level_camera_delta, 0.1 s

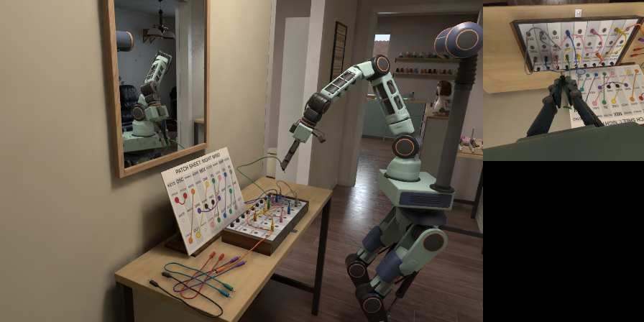R 197 393 1367, -40 91 11, -26 0 -97, 11. Base. Camera 1450, 1 28 96, 100 -3 0

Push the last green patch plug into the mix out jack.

R503532459504509517489 B500500500
